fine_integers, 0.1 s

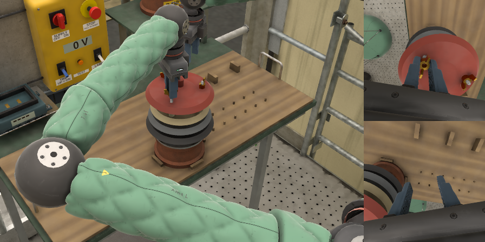R 867 -58 254, 0 0 -100, 41 -91 0, 46. L 706 151 300, 0 0 -100, 97 -26 0, 17. Base. Camera -57 746 1043, 58 -48 -66, -63 -78 1
86733,-5808,25358,30703,6639,-33,4637,70641,15071,29951,-24872,-19162,25,1653,0,0,0

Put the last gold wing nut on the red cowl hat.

86742,-5798,25339,30704,6653,-36,4637,70672,15243,29693,-24889,-19163,25,23,4,-4,1
